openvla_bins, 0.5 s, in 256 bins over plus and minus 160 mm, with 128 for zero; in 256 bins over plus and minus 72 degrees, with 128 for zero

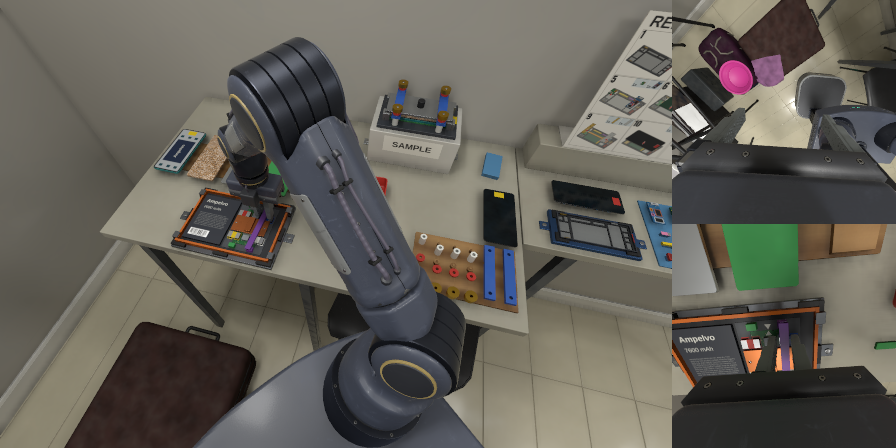R -173 -29 792, 0 57 83, 97 20 -14, 20. L -507 229 218, 0 57 82, 81 -49 33, 110. Base. Head -36 56. Camera 675, 0 -56 -83

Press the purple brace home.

125 136 114 128 128 128 0 128 128 128 128 128 128 255 128 128 128 128 128
